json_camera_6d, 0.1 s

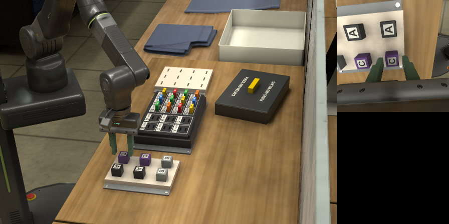R -133 112 1630, 3 86 50, -97 -8 21, 39. Base. Camera 963, -4 -87 -50
{"arm": {"position": [-0.133, 0.112, 1.630], "rotation": [-0.225, 0.498, -0.838, -0.974, -0.084, 0.211], "gripper": 0.039}, "base": [0.000, 0.000, 0.000]}

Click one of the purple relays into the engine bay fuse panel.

{"arm": {"position": [-0.132, 0.126, 1.640], "rotation": [-0.226, 0.493, -0.840, -0.974, -0.084, 0.212], "gripper": 0.039}, "base": [0.000, 0.000, 0.000]}
